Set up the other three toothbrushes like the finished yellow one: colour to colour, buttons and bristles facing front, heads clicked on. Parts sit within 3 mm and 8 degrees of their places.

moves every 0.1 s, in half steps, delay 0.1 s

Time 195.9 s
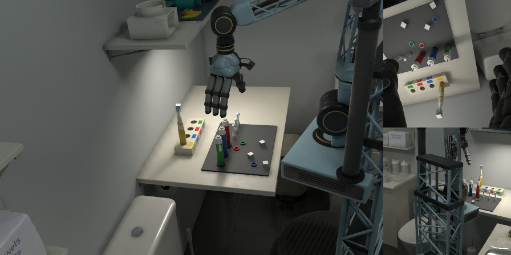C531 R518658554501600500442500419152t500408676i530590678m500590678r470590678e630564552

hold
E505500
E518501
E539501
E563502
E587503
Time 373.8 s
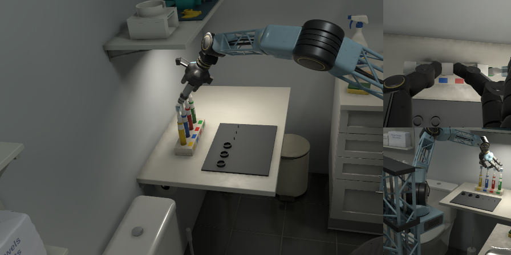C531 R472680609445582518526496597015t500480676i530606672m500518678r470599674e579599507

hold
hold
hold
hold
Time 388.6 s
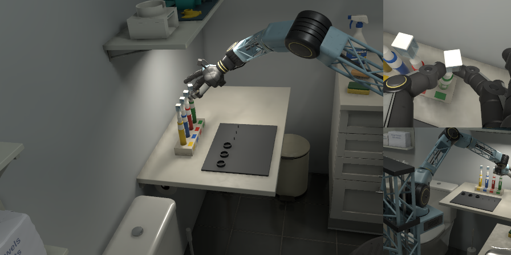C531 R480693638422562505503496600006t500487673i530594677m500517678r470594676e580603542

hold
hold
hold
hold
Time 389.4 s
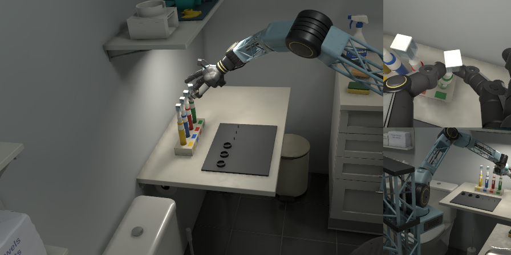C531 R480693638422563506505496600006t500487673i530594677m500517678r470594676e581602540

R497508500498502497500
R500504500
R500502500
hold
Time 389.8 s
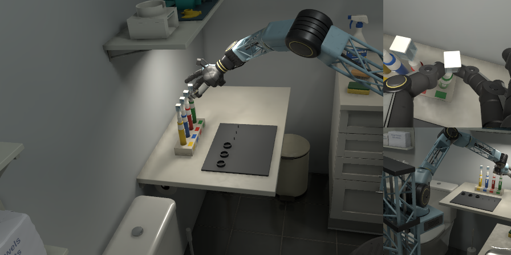C531 R480692638423564507506496600006t500487673i530594677m500516678r470594676e581601540

hold
hold
hold
hold
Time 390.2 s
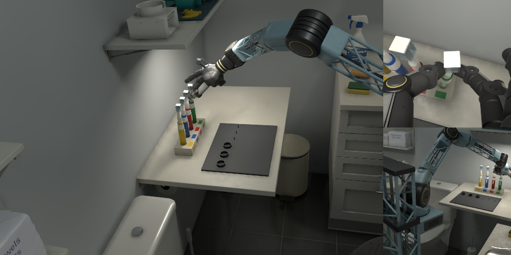C531 R480692638423564507506497600006t500486673i530594677m500516678r470594676e581601540

hold
hold
hold
hold
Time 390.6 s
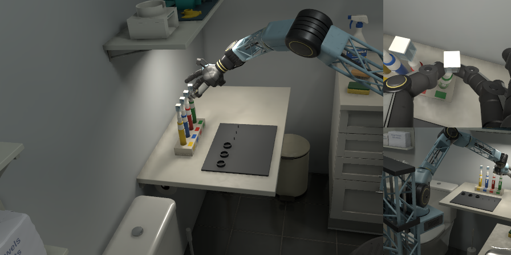C531 R480692638423564507506497600006t500486673i530594677m500516678r470594676e581601540

hold
hold
hold
hold
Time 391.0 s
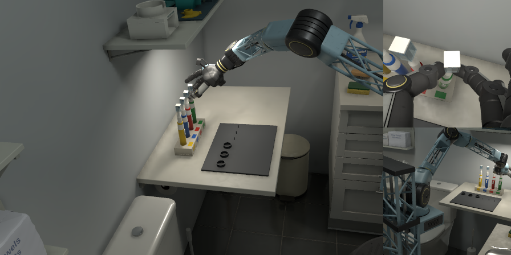C531 R480692638423564507506497600006t500486673i530594677m500516678r470594676e581601540

hold
hold
Rt500519491m500467483
Rt500503499m500494498
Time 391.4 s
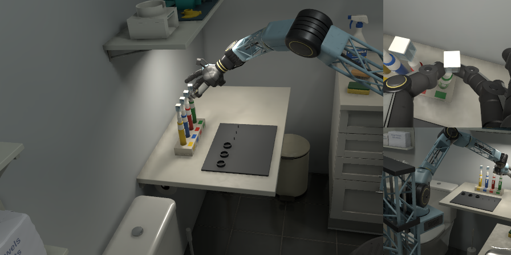C531 R480692638423564507506497600006t500486673i530594677m500516678r470594676e581601540

Rt500499500m500500501
Rm500501500
Rt500500499
Rt500500499m500500499
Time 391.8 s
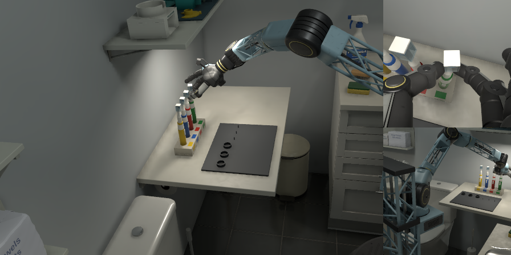C531 R480692638423564507506497600011t500484674i530594677m500519679r470594676e581601540

Rt500496500m500503499
R499502498t500495500
Rm500503499
Rt500498500m500501500
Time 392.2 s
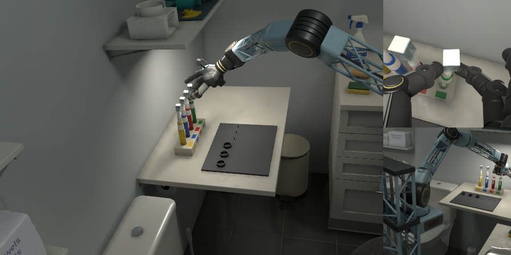C531 R480693638423564506506497600017t500481673i530594677m500521678r470594676e581601540

R500498500500496500500t500499501i500509496m500501500r500509496
R501500502500488500500t500498501i500517491r500519490
R501500504500480500500t500497502i500517491r500523486e499518531
R501500507500472500500i500516489r500519487
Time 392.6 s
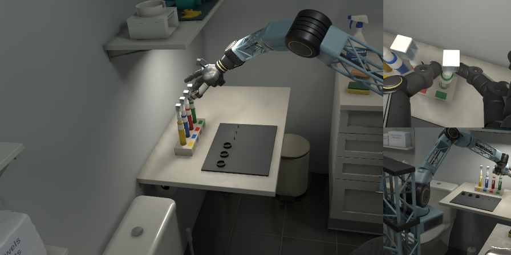C531 R480693638423564502501497600020t500479674i530605671m500522678r470606671e581602541

R499500506500466500500i500512491r500512491
R501500507500462500500t500498501i500509493r500508493
R502500506500460500500i500509493r500505496
R499502506500460500500e499548567
